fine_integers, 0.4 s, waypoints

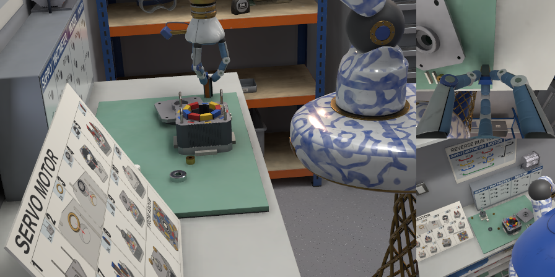R 382 -250 65, 0 0 -100, -51 -86 0, 17, tips 0 -17 146, 14 8 146, -14 8 146. Base. Camera 451 1180 583, -4 -90 -43, -100 7 -5
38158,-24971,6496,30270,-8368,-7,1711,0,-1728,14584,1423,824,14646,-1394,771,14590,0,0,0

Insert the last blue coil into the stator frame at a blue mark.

38227,-24162,11958,30800,-6131,2,221,0,-562,14032,-134,-70,13737,73,4,13743,-4,-2,0
